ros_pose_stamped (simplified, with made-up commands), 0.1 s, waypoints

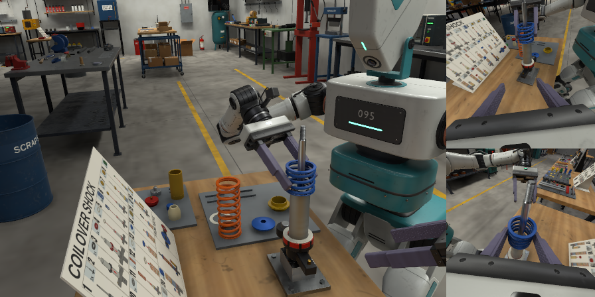R 427 22 986, 5 82 -57, 100 -7 0, 68. L 450 256 947, 8 -82 -57, -99 -10 0, 88. Base. Camera 984 513 1357, -54 -76 -37, -81 59 -4
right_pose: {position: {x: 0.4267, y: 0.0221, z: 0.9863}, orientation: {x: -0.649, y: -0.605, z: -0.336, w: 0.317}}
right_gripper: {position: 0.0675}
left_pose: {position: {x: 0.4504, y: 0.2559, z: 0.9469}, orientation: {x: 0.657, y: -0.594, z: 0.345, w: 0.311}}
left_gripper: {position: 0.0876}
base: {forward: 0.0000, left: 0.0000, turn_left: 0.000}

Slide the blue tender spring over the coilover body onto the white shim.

right_pose: {position: {x: 0.4269, y: 0.0223, z: 0.9233}, orientation: {x: -0.648, y: -0.605, z: -0.337, w: 0.317}}
right_gripper: {position: 0.0578}
left_pose: {position: {x: 0.4502, y: 0.2556, z: 0.9472}, orientation: {x: 0.656, y: -0.596, z: 0.343, w: 0.311}}
base: {forward: -0.0002, left: -0.0001, turn_left: 0.000}
